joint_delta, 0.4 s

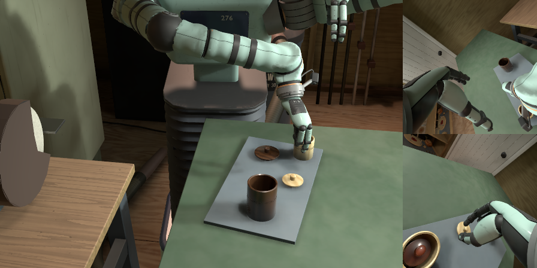R joints 115 4 -88 76 -143 85 -114, 472 218 83, 1 0 -100, 97 26 1, 8, tips 12 25 105, 17 53 106, 6 38 52. L joints 100 97 -38 124 138 -117 96, 418 272 354, 0 0 -100, -100 0 0, 81, tips 13 10 103, 18 -89 104, 3 -90 105. Torso joints 171. Camera 1518 62 769, -84 -6 -53, -6 100 -2

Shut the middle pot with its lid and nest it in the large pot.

R449499481418510430456501 L500502501501501500500500
